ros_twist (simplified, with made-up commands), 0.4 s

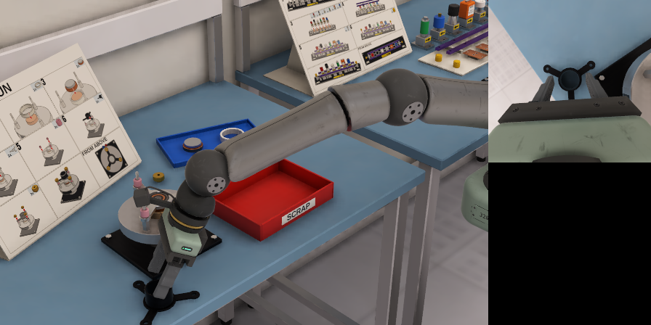R 806 -260 911, 38 -22 -90, -50 -87 0, 63. Base. Camera 1445 669 1810, -58 -63 -51, -73 68 -2

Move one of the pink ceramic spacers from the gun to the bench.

twist: {linear: {x: -0.066, y: -0.044, z: 0.180}, angular: {x: 0.10, y: 0.17, z: 0.03}}
gripper: {position: 0.027}
cmd_vel: {linear: {x: 0.000, y: 0.000}, angular: {z: 0.000}}
